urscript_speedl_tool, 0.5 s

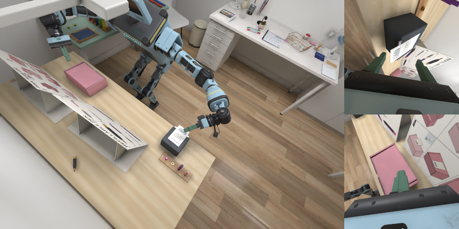R -501 718 776, 39 71 -59, -83 0 -56, 0. L 223 771 399, -81 55 -18, -40 -76 -51, 81. Base. Camera 878, 15 84 53, 98 -17 0

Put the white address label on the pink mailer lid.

speedl(in_tool([0.000, 0.000, 0.000, 0.00, 0.00, 0.00]), a=5) # right
rq_move(255) # right
speedl(in_tool([0.000, -0.001, 0.021, 0.00, 0.00, 0.00]), a=5) # left
rq_move(160) # left
set_base([0.000, 0.000, 0.000])
